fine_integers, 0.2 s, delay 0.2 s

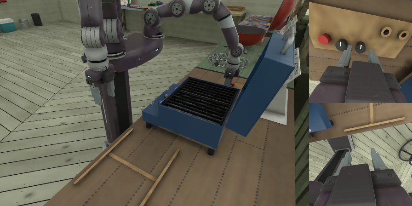R 199 -397 216, 0 1 -100, 0 -100 -1, 60. L 537 258 51, -1 0 -100, -3 -100 0, 52. Base. Camera 674 -804 594, -43 70 -56, 85 52 0
19921,-39694,21629,-31328,37,37,6050,53703,25835,5131,31393,-444,-91,5156,0,0,0

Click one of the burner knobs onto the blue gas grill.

19917,-39697,21627,-31324,37,39,6050,53696,25847,2334,31394,-445,-58,5157,18,-3,0
